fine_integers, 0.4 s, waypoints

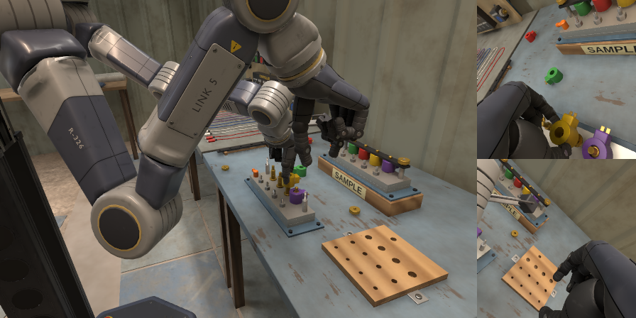R 439 -355 252, 0 0 -100, 99 17 0, 22, tips 15 21 124, 15 73 125, 7 44 74, -10 40 66, -21 39 59. L 514 -117 86, 0 0 -100, -64 -77 0, 14, tips 15 -27 124, 15 -68 125, 7 -45 63, -10 -42 56, -22 -42 51. Base. Camera 204 -688 425, 28 87 -41, 94 -33 -5
43881,-35481,25176,-20232,-24021,-27,2249,1537,2102,12410,1523,7342,12533,664,4360,7372,-1008,3991,6587,-2134,3874,5931,51419,-11734,8606,29539,-10600,19,1402,1457,-2730,12414,1461,-6793,12508,682,-4472,6254,-1040,-4195,5597,-2208,-4190,5066,0,0,0

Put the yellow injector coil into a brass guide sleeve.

43874,-35514,25170,-20166,-24077,-31,2244,1521,2114,12410,1519,7244,12528,663,4352,7296,-1013,3981,6583,-2075,3876,5844,51400,-11793,6967,29592,-10471,37,0,1613,-4338,11995,1715,-5288,12044,683,-4475,6246,-1015,-4183,5623,-2168,-4190,5051,0,8,3
